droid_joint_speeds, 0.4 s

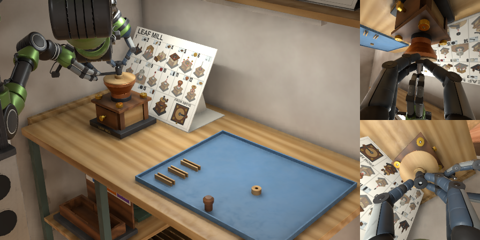R joints -51 56 48 -38 -98 -102, 558 273 238, -4 3 -100, -83 56 4, 22, tips 0 -21 144, 12 18 146, -12 19 146. L joints 38 -11 125 37 -61 -152, 497 327 197, 59 -57 -57, 70 71 0, 5, tips 0 13 145, 12 -8 146, -12 -11 146. Torso joints 713. Base. Camera -564 -1135 880, 64 64 -44, 70 -72 -3

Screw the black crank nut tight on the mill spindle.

[0.13, -0.30, 0.57, 0.98, 0.65, -2.00, 0.82, 0.000, 0.006, 0.005, 0.000, 0.004, 0.003, 0.000, 0.001, 0.003, 0.00, 0.00, -0.01, 0.00, 0.00, 0.00, 1.00, 0.000, 0.000, 0.000, 0.000, 0.000, 0.000, 0.000, 0.000, 0.000, 0.001, 0.000, 0.000, 0.000]
